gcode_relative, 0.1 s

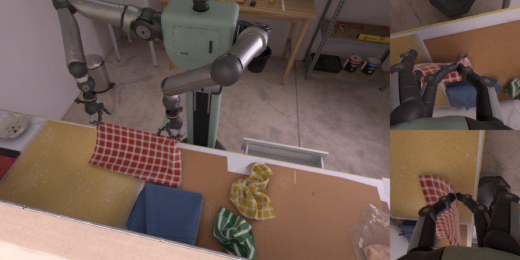R 348 -477 1001, 16 -1 -99, -99 1 -16, 0, tips 0 -8 145, 23 77 145, 0 7 148, -23 84 143. L 358 -68 1002, 8 1 -100, 27 96 3, 0, tips 0 11 143, 23 -78 145, 0 -2 146, -23 -78 145. Base. Camera 1030 170 1979, -60 -12 -79, -20 98 1

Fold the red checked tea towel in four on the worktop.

T1 G91 G1 X-4.7 Y-0.1 Z-4.9 A0.1 B0.5 C0.0 S0.2
T2 G91 G1 X-5.1 Y0.5 Z-5.1
